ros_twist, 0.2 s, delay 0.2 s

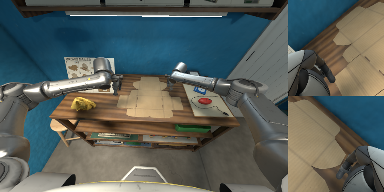R 767 -188 880, -22 -1 -97, 97 7 -22, 27, tips 15 21 125, 17 81 127, 7 47 79, -11 44 71. L 594 200 988, -22 1 -98, -97 6 22, 28, tips 14 -20 124, 17 -80 124, 7 -47 80, -11 -43 71. Base. Head 3 47. Camera 137 4 1459, 67 3 -74, 5 -100 0

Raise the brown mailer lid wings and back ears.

right_twist: {linear: {x: 0.000, y: 0.003, z: -0.089}, angular: {x: 0.00, y: 0.00, z: 0.00}}
right_gripper: {position: 0.019}
right_thumb: {thumb_x: 0.005, thumb_y: 0.017, thumb_z: -0.008}
right_index: {index_x: 0.001, index_y: -0.017, index_z: -0.007}
right_middle: {middle_x: 0.000, middle_y: 0.003, middle_z: -0.007}
right_ring: {ring_x: 0.006, ring_y: 0.000, ring_z: -0.004}
left_twist: {linear: {x: 0.120, y: -0.046, z: -0.077}, angular: {x: 0.00, y: 0.00, z: 0.00}}
left_gripper: {position: 0.030}
left_thumb: {thumb_x: 0.000, thumb_y: 0.000, thumb_z: 0.000}
left_index: {index_x: 0.000, index_y: 0.000, index_z: 0.000}
left_middle: {middle_x: 0.000, middle_y: 0.000, middle_z: 0.000}
left_ring: {ring_x: 0.000, ring_y: 0.000, ring_z: 0.000}
cmd_vel: {linear: {x: 0.000, y: 0.000}, angular: {z: 0.00}}
head: {pan: 0.00, tilt: 0.00}
